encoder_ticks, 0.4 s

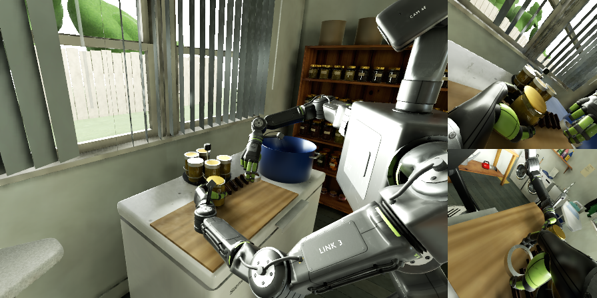R joints 96 86 -115 99 127 -61 -85, 358 -383 75, 1 1 -100, 14 99 1, 65, tips 15 7 125, 24 87 125, 6 87 125, -10 40 60, -21 40 54. L joints 43 0 -62 56 123 -27 -7, 484 -227 65, -39 -90 -21, -92 40 -1, 60, tips 16 -9 124, 21 -83 125, 4 -85 125, -12 -85 121, -27 -80 109. Torso joints 464. Base. Camera 309 562 527, 18 -92 -34, -98 -20 4
3136,3023,741,3178,3492,1352,1083,65,15,7,125,24,87,125,6,87,125,-10,40,60,-21,40,54,2538,2047,1341,2691,3446,1736,1965,60,16,-9,124,21,-83,125,4,-85,125,-12,-85,121,-27,-80,109,464,0,0,2048

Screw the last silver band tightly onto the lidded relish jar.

3219,2773,767,3038,3554,1037,838,50,17,38,120,22,70,124,6,71,122,-10,41,57,-21,41,51,2539,2047,1339,2691,3445,1736,1968,45,16,-47,116,20,-64,122,5,-73,123,-12,-79,121,-27,-79,109,464,0,0,2048
